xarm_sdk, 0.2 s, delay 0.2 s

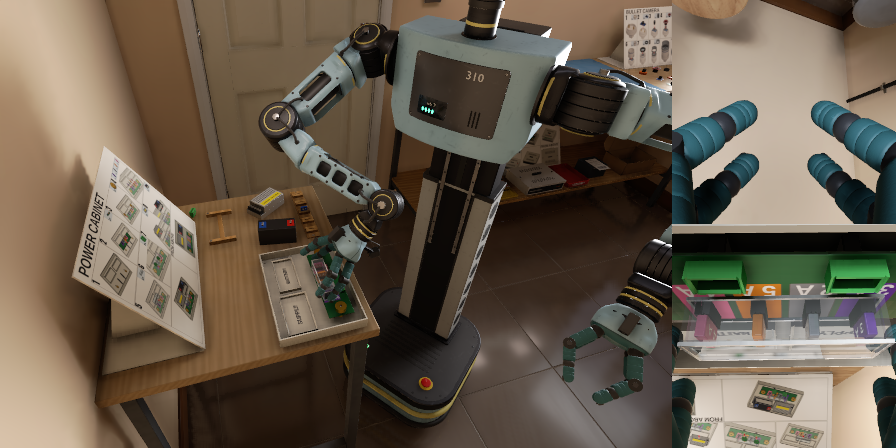R 422 -116 55, 56 -39 -73, 58 82 1, 112, tips 19 -66 131, 19 66 131, -19 66 131, -19 -66 131. L 423 411 151, 76 -13 -64, 17 99 0, 30, tips 19 23 131, 19 -23 131, -19 -24 131, -19 23 131. Base. Camera 920 290 733, -62 -45 -64, -60 80 2
right.set_servo_cartesian([422.3, -115.6, 55.3, 179.5, 43.1, 144.4])
right.set_gripper_position(850)
right.move_thumb(18.9, -66.4, 130.8)
right.move_index(18.6, 66.2, 131.0)
right.move_middle(-18.6, 66.1, 130.9)
right.move_ring(-18.6, -66.2, 131.0)
left.set_servo_cartesian([422.6, 411.5, 151.2, 179.8, 50.1, 169.9])
left.set_gripper_position(230)
left.move_thumb(18.9, 23.2, 131.0)
left.move_index(18.6, -23.2, 131.2)
left.move_middle(-18.6, -23.8, 130.8)
left.move_ring(-18.6, 23.3, 131.0)
base.move(0.0, 0.0, 0.0)

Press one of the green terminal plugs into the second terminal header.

right.set_servo_cartesian([422.3, -115.3, 60.2, 179.5, 43.1, 144.5])
right.move_thumb(18.9, -66.4, 130.7)
right.move_index(18.6, 66.6, 130.8)
right.move_middle(-18.6, 66.2, 130.9)
right.move_ring(-18.6, -66.3, 130.9)
left.set_servo_cartesian([422.6, 411.5, 151.2, 179.8, 50.0, 169.9])
left.set_gripper_position(229)
left.move_thumb(18.9, 23.4, 131.0)
left.move_index(18.6, -22.7, 131.2)
left.move_middle(-18.6, -24.1, 130.8)
left.move_ring(-18.6, 23.0, 130.9)
